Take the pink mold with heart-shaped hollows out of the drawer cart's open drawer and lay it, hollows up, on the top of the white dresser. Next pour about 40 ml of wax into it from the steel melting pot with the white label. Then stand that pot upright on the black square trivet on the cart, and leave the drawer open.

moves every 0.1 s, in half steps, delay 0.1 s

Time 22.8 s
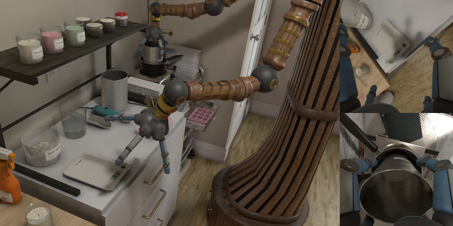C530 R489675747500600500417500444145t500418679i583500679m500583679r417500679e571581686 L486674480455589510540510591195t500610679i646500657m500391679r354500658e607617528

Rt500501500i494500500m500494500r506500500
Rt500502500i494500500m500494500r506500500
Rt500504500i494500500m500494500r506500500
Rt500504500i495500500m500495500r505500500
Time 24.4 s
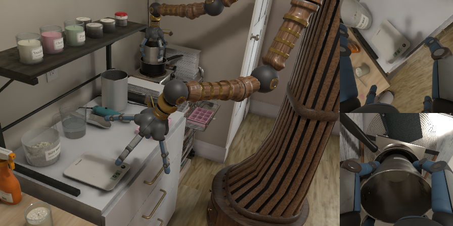C530 R489675747500600500417500444125t500429678i571500678m500573679r427500679e571581686 L486674480455589510540510591195t500610679i646500657m500391679r354500658e607617528

hold
R503478501500498500500e491490497
R503458501500494500500e488490489
R503434501500490500500e489488483
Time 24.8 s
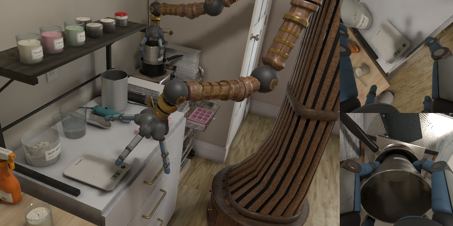C530 R489673747500600500418499443125t500429679i571500678m500573679r427500679e570581685 L486674480455589510540510591195t500610679i646500657m500391679r354500658e607617528

R504414500500488500500
R504398500500486500500
R506396494500482500500
R514412470500476500500
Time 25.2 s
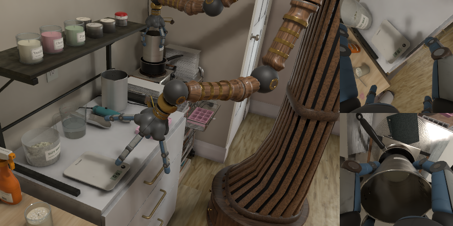C530 R489655747499600500424499435125t500429679i571500678m500573679r427500679e569580679 L486674480455589510540510591195t500610679i646500657m500391679r354500658e607617528

R522434443499470498500e507510448
R532464420499468498500e521526437
R535488406499468498500e534538435
R539502401501466497500e544544439
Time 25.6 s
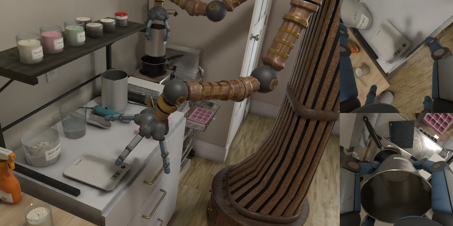C530 R494643733499600499440499420125t500429679i571500678m500573679r427500679e572584667 L486674480455589510540510591195t500610679i646500657m500391679r354500658e607617528

R537502402499466498500e547540444
R537502402499466498500e550538449
R535502403500466500500e553538454
R531504401501468502500e554536458
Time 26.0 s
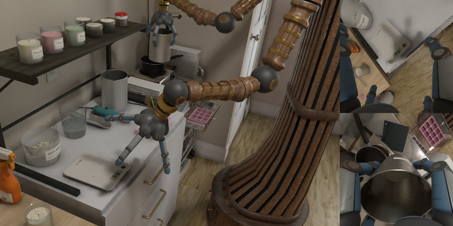C530 R501644711499600500463500407125t500429679i571500678m500573679r427500679e584595653 L486674479455589510540510591195t500610679i646500657m500391679r354500658e607617528

R529504401501468502500e553534461
R525504398502466503500e554530465
R519504397502466503500e554528470
R515504398503466505500e553524475
